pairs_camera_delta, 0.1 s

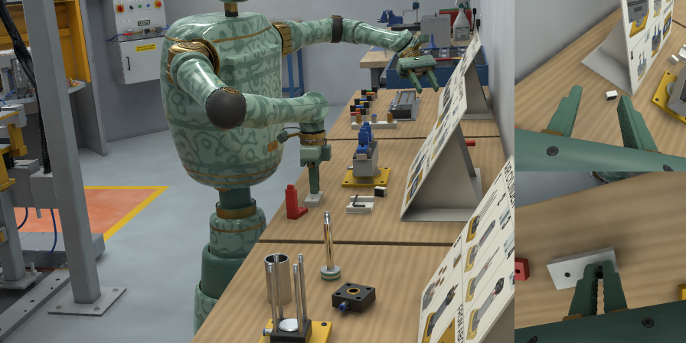R 150 42 1863, 7 96 28, 25 -29 92, 8. L 512 -251 2150, 20 75 -63, -98 13 -17, 42. Base. Camera 610, -9 -96 -28

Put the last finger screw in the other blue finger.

R: position x=+0 y=-1 z=+0 rotation rx=+0.1 ry=+0.0 rz=-0.1 grip=-8 | L: position x=+0 y=+0 z=+0 | base forward=+0 left=+0 turn_left=+0.0
